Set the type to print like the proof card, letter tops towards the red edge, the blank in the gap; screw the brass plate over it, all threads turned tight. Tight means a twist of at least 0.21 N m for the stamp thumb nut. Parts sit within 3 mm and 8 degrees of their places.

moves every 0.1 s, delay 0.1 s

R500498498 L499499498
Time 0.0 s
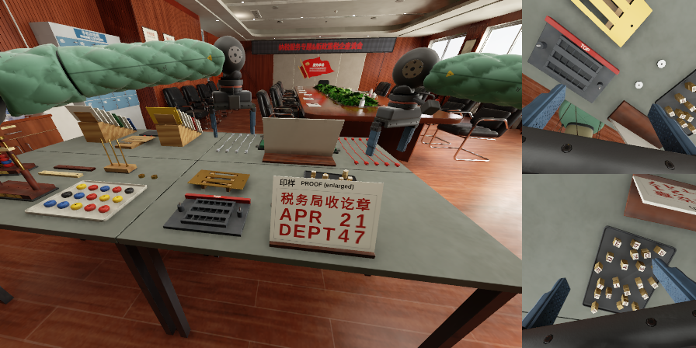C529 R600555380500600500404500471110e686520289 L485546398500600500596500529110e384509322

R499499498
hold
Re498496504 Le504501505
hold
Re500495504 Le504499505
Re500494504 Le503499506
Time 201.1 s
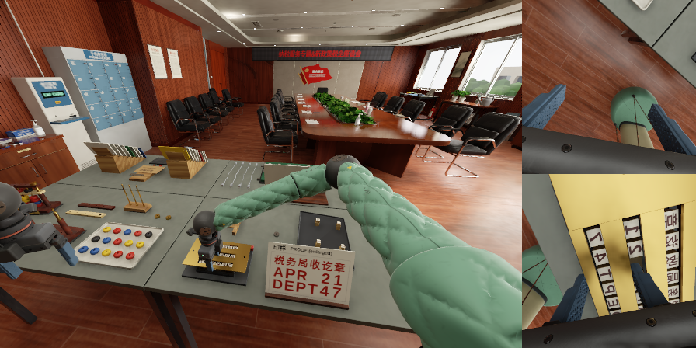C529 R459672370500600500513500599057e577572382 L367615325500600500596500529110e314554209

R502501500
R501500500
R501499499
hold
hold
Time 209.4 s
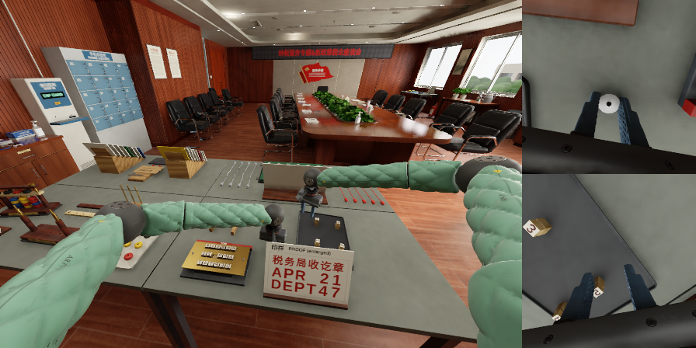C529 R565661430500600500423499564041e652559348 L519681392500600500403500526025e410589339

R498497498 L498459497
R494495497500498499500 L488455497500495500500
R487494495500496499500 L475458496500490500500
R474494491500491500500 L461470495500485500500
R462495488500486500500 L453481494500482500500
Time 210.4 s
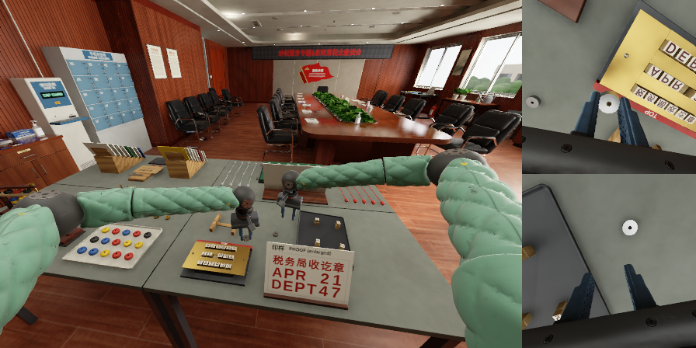C529 R537660421500600500405500532041e640559358 L488658388500600500402500482025e382574329

R467521489500488500500 L452499493500481500500
R480521493500493500500 L451498494500481501500
R493515497 L452499493499481501500
R499508498 L452498493500481500500
L452498493500481500500
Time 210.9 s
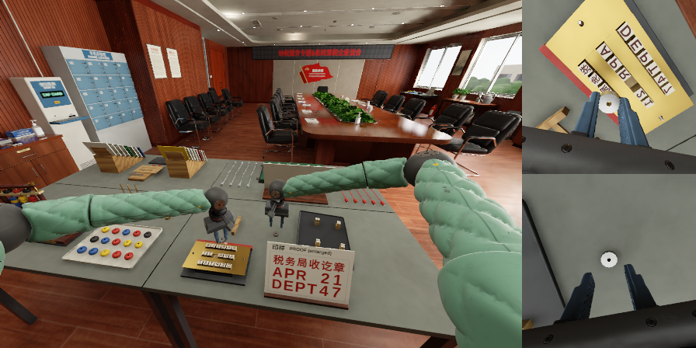C529 R526669418501600500401501517041e630562365 L465658386500600500412500452025e363573316

L451500493500481500500e473500475
L452501494500481500500
L455502495500483500500
L462504495500485500500
L474506496500490501500
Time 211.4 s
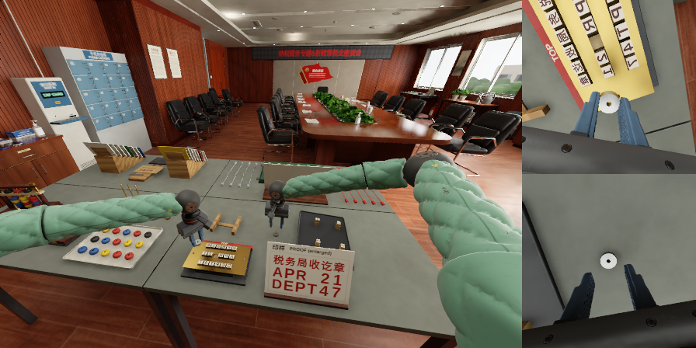C529 R526670418500600500401500517041e630563366 L440659383500600500433500426025e347573302

L484506497500491501500
L493503498500478500500
L498500499500463500500e502508501
R500498499 L500499499500454500500
L500498499501453500500e504509503
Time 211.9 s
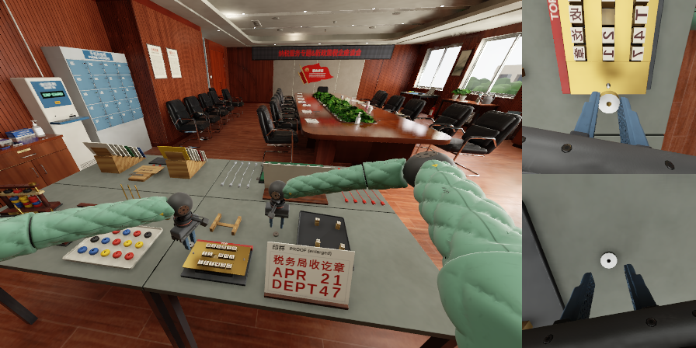C529 R526670418500600500401500517041e630563365 L433662382500600500473500404025e344576297

L500499498501453500500
L500498499500456500500e503506503
L500499499500472500500
L500498499
L500498498500498500500
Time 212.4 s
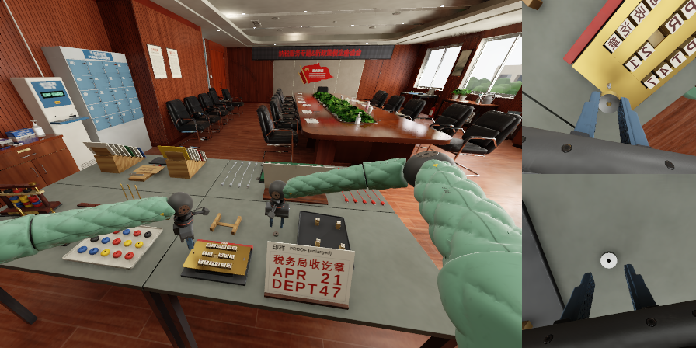C529 R526670418500600500401500517041e630563365 L433661382499600500538500408025e344578296

hold
hold
R499500499500498500500 L499499499
R499502499500495500500
R499505498500492500500
R500507498500489500500
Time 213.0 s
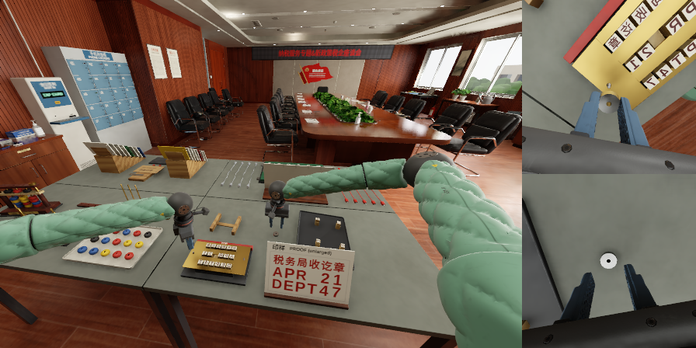C529 R526670418500600500401500514041e630563366 L433661382499600500540500408025e344578296

R500510499500486500500
R500512499500484500500
R499513498500483500500
R499511498500484500500e488507506
R499509499500486500500e488505506
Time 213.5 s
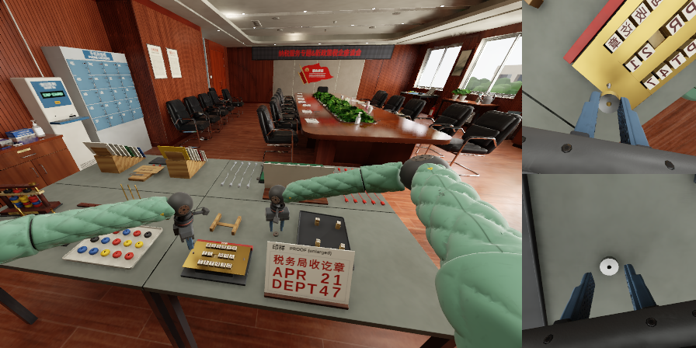C529 R526677418500600500401500489041e628566366 L433661382499600500540500408025e344578296

R500507499500490500500
R500509498500494500500
R500509499
R500507499
R500504499
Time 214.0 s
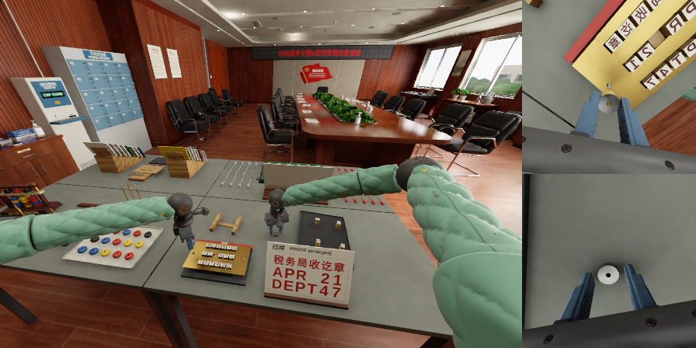C529 R526682418500600500404500473041e627568367 L433661382499600500540500408025e344578296

hold
hold
R499498499501500500460
hold
hold
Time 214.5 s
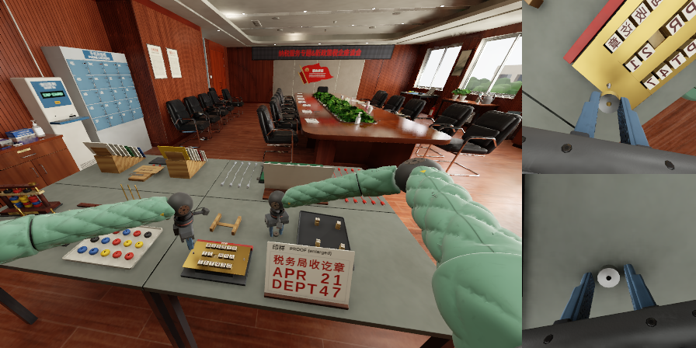C529 R526684418500600500404500473041e626569367 L433661382499600500540500408025e344578296

hold
hold
hold
R500496499
R500489498
R500480498
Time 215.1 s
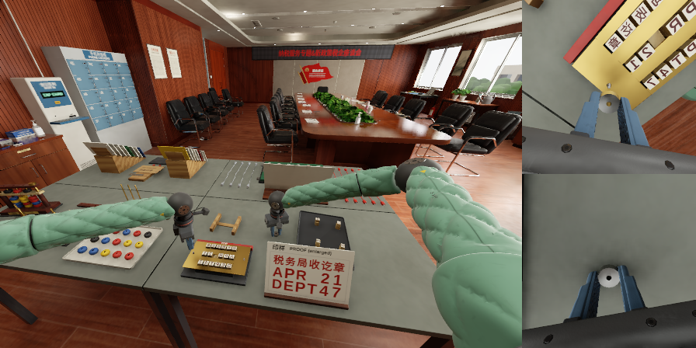C529 R526684418500600500404500473026e626569367 L433661382499600500540500408025e344578296

R500468499
R498458497
R491453490499495500500e498481502
R483456480499490500500
R475469472500485499500
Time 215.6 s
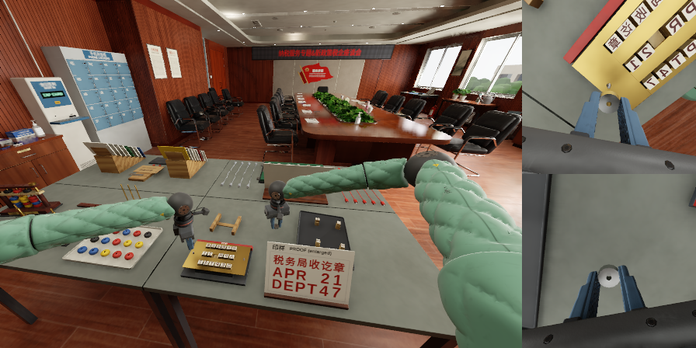C529 R525670417500600501404500472026e630561365 L433661382499600500540500408025e343578296

R470482465500481499500
R468491463500480500500
R468495463500480500500e476500512
R469498463500480500500e473499513
R469499462499479500500
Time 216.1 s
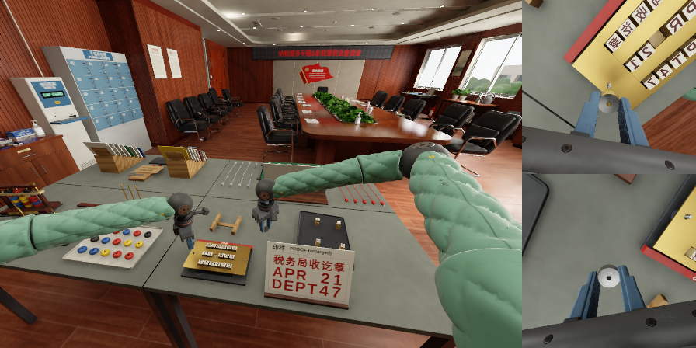C529 R510658400500600501419501442026e624557368 L433661382499600500540500408025e344578297

R469499463499480500500
R469500463500480500500
R471502466500482500500
R475504469500484500500e472505510
R483506478500488500500e478504508
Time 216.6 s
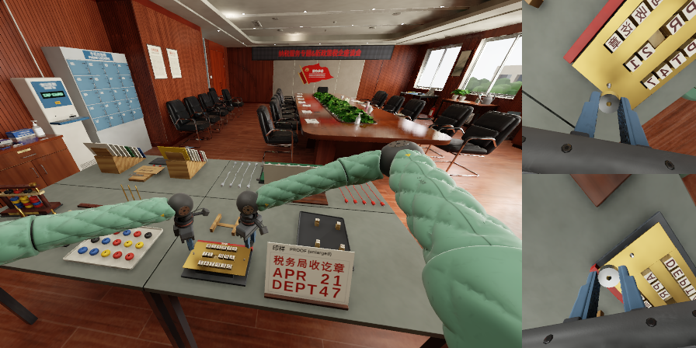C529 R494660381501600500445500416026e611558374 L433662382499600500540500408025e344578297

R490506487500493500500
R496502494
hold
R500499499
hold
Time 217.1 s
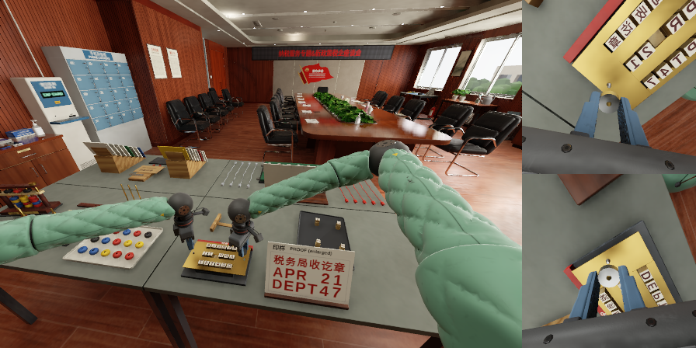C529 R489662374501600500456501410026e606558376 L433662382499600500540500408025e344578297

hold
hold
R501499500
R502499500
hold
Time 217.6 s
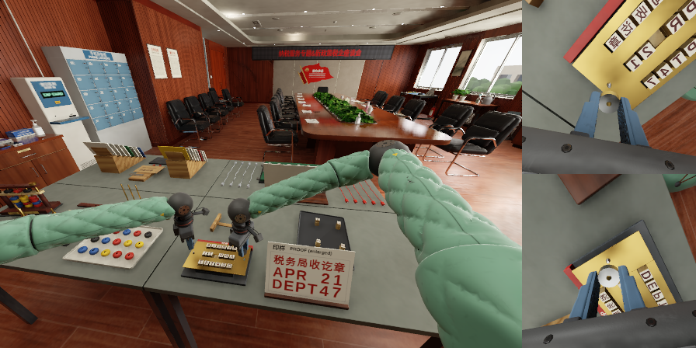C529 R489662375501600500456500410026e605558376 L433662382499600500540500408025e344578297

hold
hold
R500503499 L501504499
R501509499 L502510500
R501515499 L502517500
R501517499 L502519500
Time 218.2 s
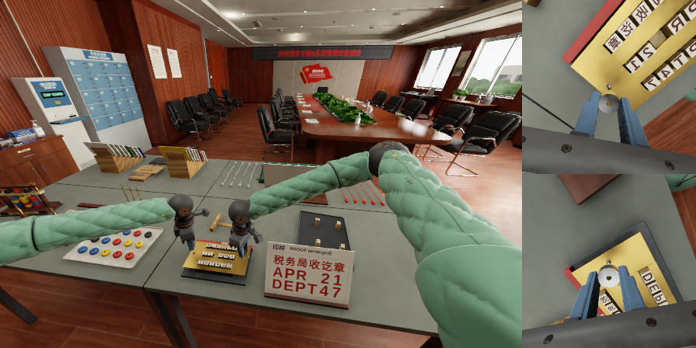C529 R489664375501600500455500410026e605559376 L433664382499600500540500408025e345579297

R501515499 L501516500
R500510499500500501500 L501510499
R500505499 L500505498
R501504498 L500504498
R501504499 L500503499
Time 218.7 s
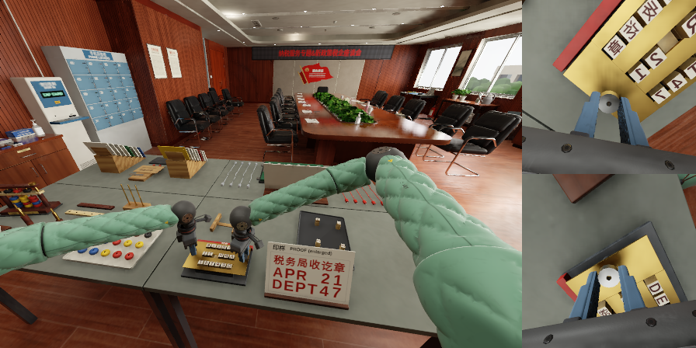C529 R489671375500600500455500410026e605564376 L434671382499600500540500408025e346583297

R500503499 L501503499
hold
hold
hold
R500498499500521500500 L500499499500523499500
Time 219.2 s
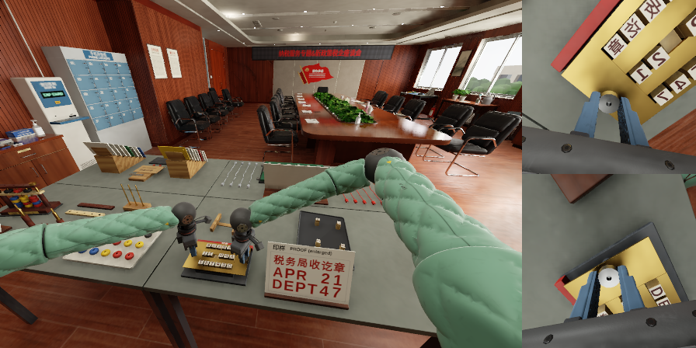C529 R489673375500600500455500410025e604565376 L434673382499600500540500408025e346584298

R500498499500543500500e498509500 L500499499500546499500e504496506
R500498499500554500500 L500499499500556500500
R500498499500553500500 L500499499500555500500
R500498499500553500500e501513499 L500499499500557500500e505494507
R500498499500553500500 L500499499500557500500
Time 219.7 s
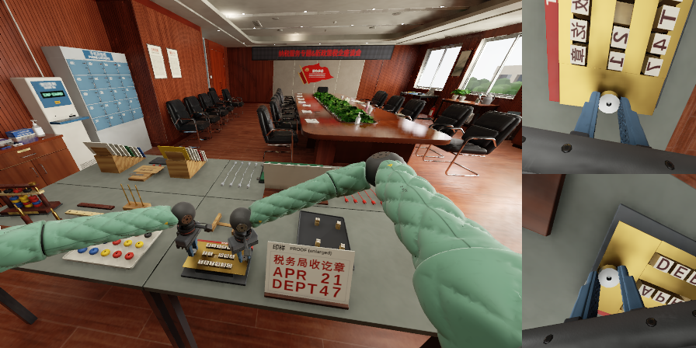C529 R489673375500600500409500459025e606568376 L434673382500600500469500405025e346581298

R500498499500553500500 L500499499500556500500e505494507
R500498499500554500500 L500499499500557500500
R500498499500553500500e500512499 L500499499500557500500
R500498499500554500500 L499499499500557500500e505494507
R500498499500554500500 L499499499500557500500
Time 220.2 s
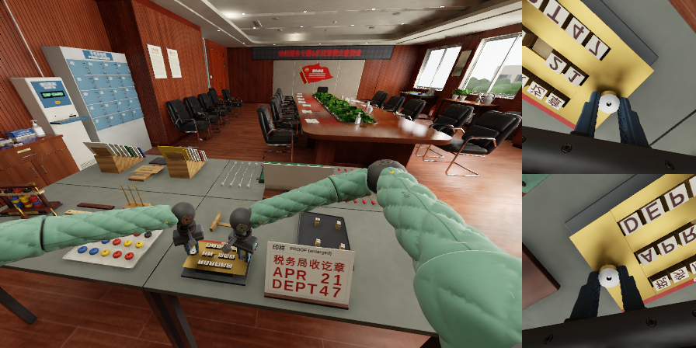C529 R489673375500600500410500543025e608574375 L433673382500600500406500467025e346576300

R500498499500553500500 L499499499500556500500
R501498499500554500500e500513498 L500499500500557500500e505497506
R501498499500553500500 L500499500500556500500
R501498499500553500500 L500499500500556500500
R500498499500554500500 L500499500500557500500e505497506
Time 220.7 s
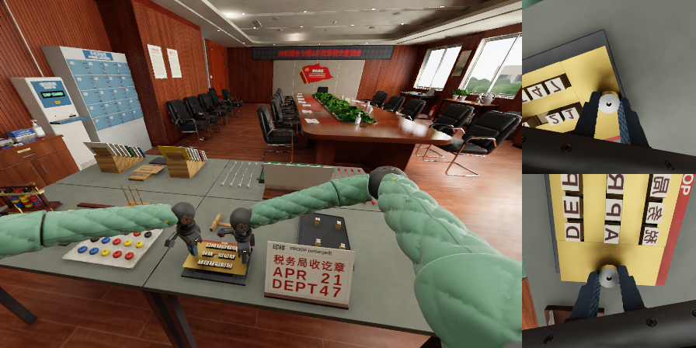C529 R489673375500600500494500600025e610580373 L433673382500600500430500571025e347572301

R500498499500554500500 L500499500500558500500
R501498499500553500500e499512498 L500499500500556500500
R501498499500553500500 L500499500500556500500
R501498499500553500500 L500499500500557500500e506496507
R501498499500554500500 L500499500500557500500
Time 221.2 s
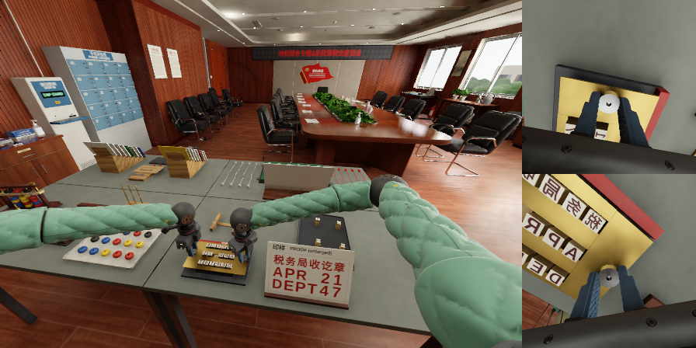C529 R489673375500600500579500562025e612586371 L433673382500600500524500597025e348569302

R501498499500553500500e498514497 L500499500500556500500
R501498499500554500500 L500499500500557500500
R500498499500554500500 L500499500500557500500
R500498498500553500500e498514497 L500499499500556500500e506499506
R500498498500554500500 L500499499500558500500
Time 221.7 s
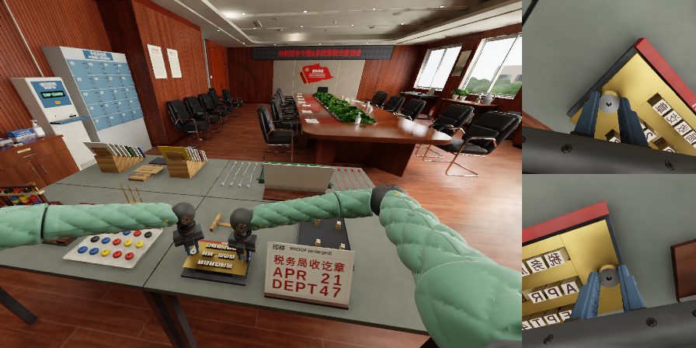C529 R489673375500600500595500470025e613594369 L433673383500600500596500529025e348566303

R501498498500553500500 L500499499500556500500
R500498498500549500500e498514497 L500499499500552500500
R500498498500532500500 L500499499500534500500
L500499499500513500500
R500498499500502500500
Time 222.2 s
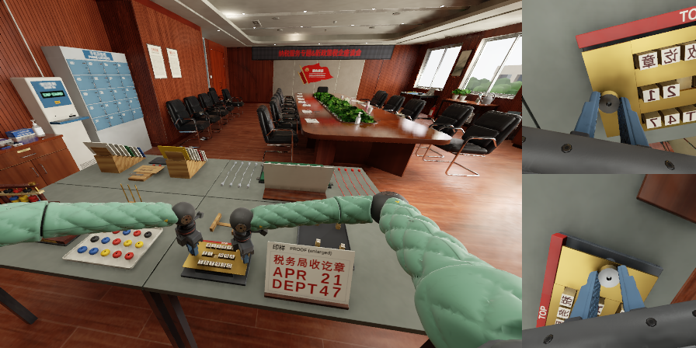C529 R489673375500600500540500408025e614599367 L433673382500600500582500443025e349564304

hold
R500499499500500500510 L500499499500500500510
R500499499500500500509 L500499499500500500509
hold
hold
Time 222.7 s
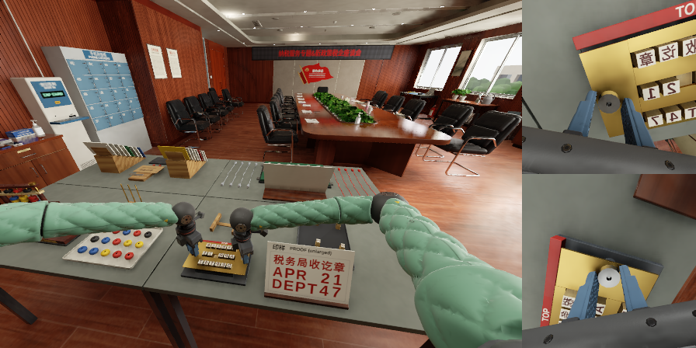C529 R489673375500600500538500408035e614600367 L433673383500600500581500441034e349564304

R500498498500496500500 L500499499500496500500
R500498498500478500500 L500499499500477500500e504504504
R500498499500458500500 L500498499500456500500
R500498500500448500500 L500498499500446500500
R500499499500447500500e494487506 L500499499500445500500e502508503
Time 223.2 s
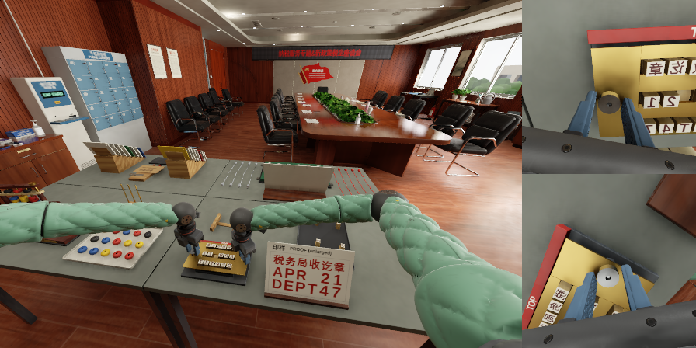C529 R489673375500600500565500424034e614597368 L433673383500600500595500470034e349565304

R500499499500446500500 L500498499500444501500
R500498499500447500500 L500498499500444501500
R501498499500447500500e493487506 L500499498501444500500
R500498499500446500500 L500499499501443500500e502508502
R500498499500446500500 L500498499500444500500
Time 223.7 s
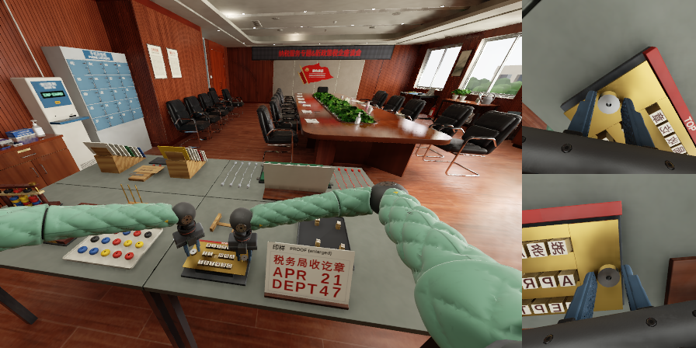C529 R489673375500600500599500511034e612590370 L433673382500600500576500565034e348567303

R500499499500446500500 L500498499500443500500
R500498500500445500500e494489504 L500498499500443500500
R500498499500445500500 L500499498500443500500
R500498499500446500500e493486505 L500498499501444500500
R500499498500446500500 L500500499501443500500
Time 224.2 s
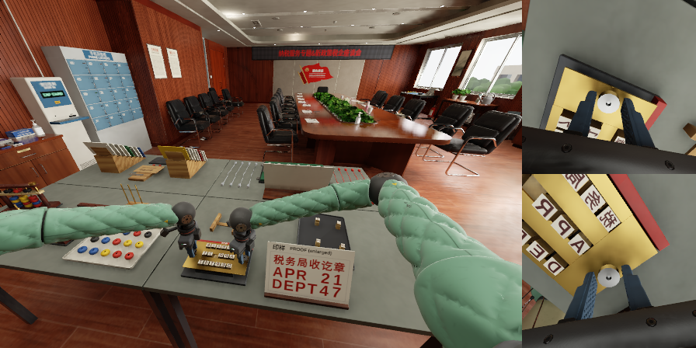C529 R489673375500600500554500584034e611583372 L433673382500600499494501600034e348570302

R500498499500446500500 L500499499500443500500e503510502
R500499499500446500500 L500498499500443500500
R500499499500446500500 L500497499500444500500
R501499499500446500500e493490504 L500499498500444500500e503510502
R500498499500446500500 L501499499500444500500
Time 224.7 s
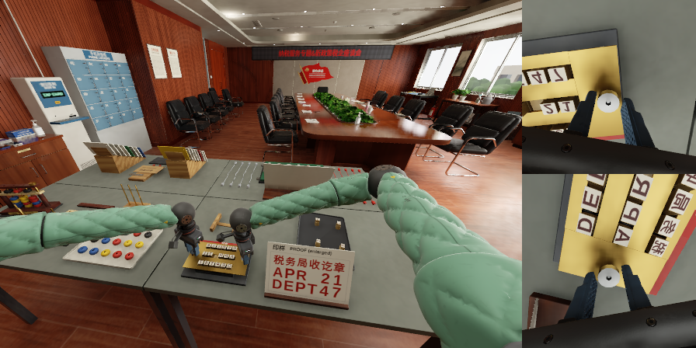C529 R489673375500600500452500588034e609577374 L433673382500600500407500537034e347574300

R500498499500447500500 L501498500501445501500
R500498499499446500500e493492503 L500499499500443501500
R501498499499445500500 L500499499500443500500
R500498499500447500500 L501498499501444500500e503509502
R500499499501447500500e490490504 L500499498500444500500
